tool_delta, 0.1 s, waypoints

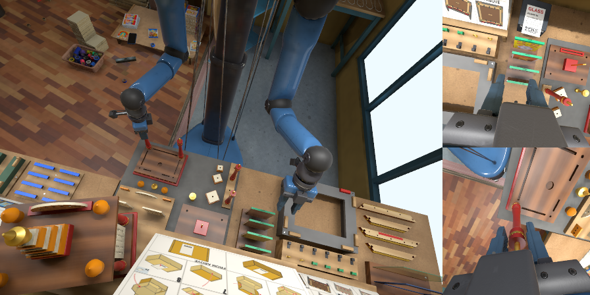R -224 854 484, -1 100 0, 24 0 -97, 34. L 316 730 158, -9 91 -41, -98 0 22, 39. Base. Camera 1822, 11 89 45, 99 -13 0

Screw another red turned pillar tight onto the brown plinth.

R500500499500500501466 L501500501 B500500500
